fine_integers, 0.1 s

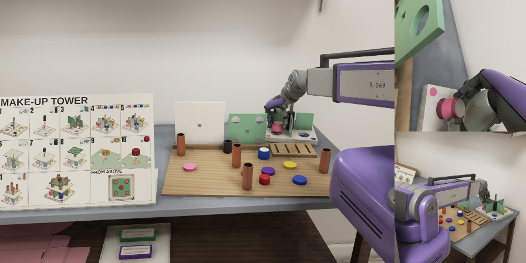R 757 61 60, 19 -28 -94, 82 57 0, 32, tips 15 20 122, 25 68 123, 6 68 123, -8 29 64, -17 31 57. Base. Camera -376 524 538, 91 -13 -39, -14 -99 -1
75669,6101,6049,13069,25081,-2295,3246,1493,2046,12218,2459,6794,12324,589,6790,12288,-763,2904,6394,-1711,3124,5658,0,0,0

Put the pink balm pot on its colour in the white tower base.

75608,6095,5223,13068,25059,-2299,1804,1683,4111,11703,2293,5707,12107,558,5815,11924,-783,2923,6253,-1649,3111,5757,1,-2,0
